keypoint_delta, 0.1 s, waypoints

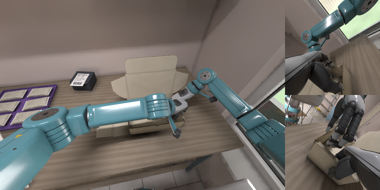R 177 520 366, 0 100 0, -99 0 -16, 5, tips 15 37 124, 21 57 125, 4 57 124. L 151 454 284, 12 99 11, -74 16 -65, 61, tips 15 -9 124, 21 -85 125, 4 -84 126. Base. Head -11 48. Camera 557, 0 74 67, 100 0 0

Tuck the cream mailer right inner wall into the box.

R500501500495500499505500501t501508497i500496499m500496498 L495499509488501503517501476t500500500i500500500m500501500 B500500500 E500500
